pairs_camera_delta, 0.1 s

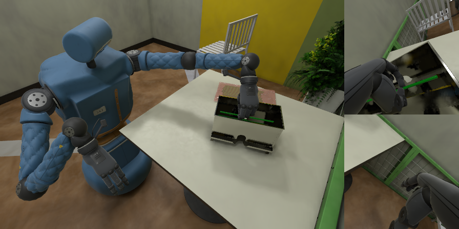R -215 223 642, 3 73 68, 74 44 -51, 96, tips 17 -13 122, 29 106 123, 6 107 125, -18 107 121. L 287 9 729, 2 77 64, 5 -64 77, 0, tips 17 -36 107, 24 -52 109, 6 -44 66, -13 -41 58. Camera 631, -3 -73 -68

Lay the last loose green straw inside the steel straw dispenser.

R: position x=+0 y=+0 z=+0 | L: position x=+2 y=+27 z=+26 rotation rx=+2.9 ry=+0.0 rz=-0.4 grip=+1 thumb thumb_x=+1 thumb_y=-3 thumb_z=-1 index index_x=+0 index_y=+4 index_z=-2 middle middle_x=+0 middle_y=+0 middle_z=+0 ring ring_x=+0 ring_y=+0 ring_z=+0
